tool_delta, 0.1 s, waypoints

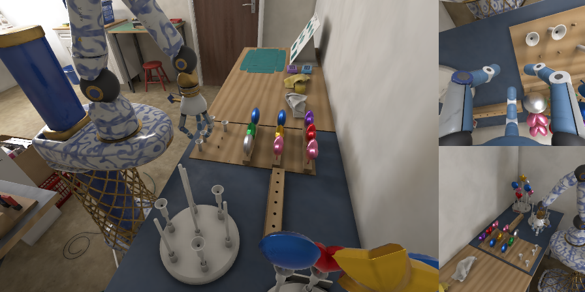R -105 454 626, 3 100 -1, 86 -3 52, 46, tips 0 -31 147, 27 16 147, -27 15 147. Base. Camera 600, -4 64 77, 100 7 0

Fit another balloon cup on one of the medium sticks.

R523517516500501500500t500500500i499500500m500500500 B500500500
